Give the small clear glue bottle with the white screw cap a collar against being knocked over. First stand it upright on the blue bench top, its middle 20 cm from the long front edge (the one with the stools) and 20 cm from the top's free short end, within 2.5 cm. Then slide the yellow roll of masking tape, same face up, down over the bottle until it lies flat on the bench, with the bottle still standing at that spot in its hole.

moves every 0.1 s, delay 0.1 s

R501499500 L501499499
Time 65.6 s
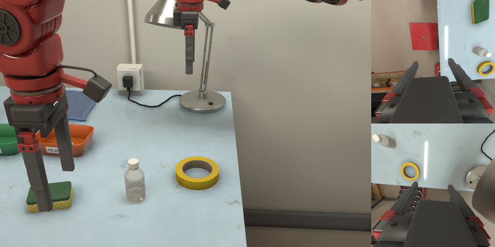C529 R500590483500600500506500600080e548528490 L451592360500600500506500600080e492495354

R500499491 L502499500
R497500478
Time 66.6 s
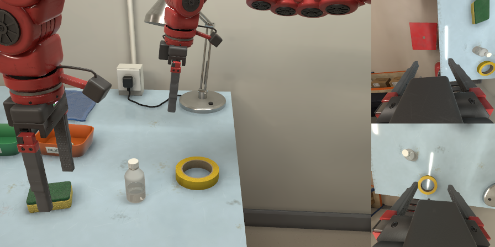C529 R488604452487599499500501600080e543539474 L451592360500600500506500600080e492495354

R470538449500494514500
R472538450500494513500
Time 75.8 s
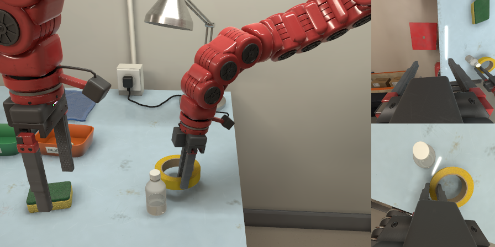C529 R495640427482598495472500596018e549562454 L451592360500600500506500600080e492495354

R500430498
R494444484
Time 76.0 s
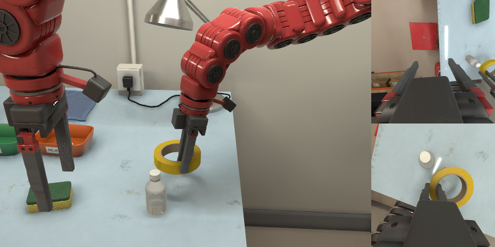C529 R495628426482598495472500596018e549557457 L451592360500600500506500600080e492495353

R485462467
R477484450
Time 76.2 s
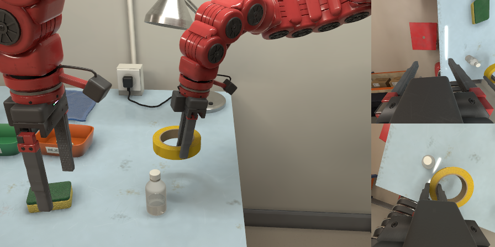C529 R494619424483598495472500596018e547552459 L451592360500600500506500600080e492495353

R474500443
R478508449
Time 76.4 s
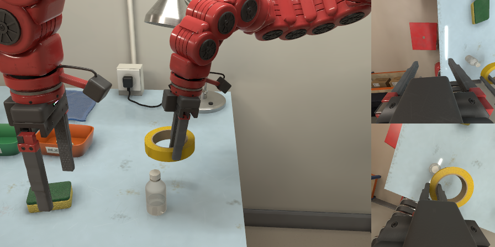C529 R490617416484599495472500596018e542550452 L451592360500600500506500600080e492495353

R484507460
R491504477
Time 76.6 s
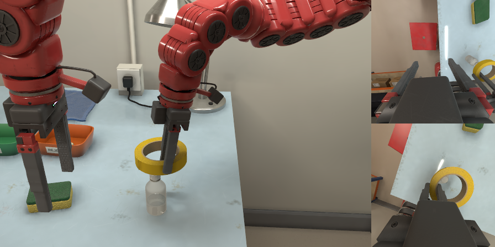C529 R486619407485599495472500596018e537551442 L451592360500600500506500600080e492495354

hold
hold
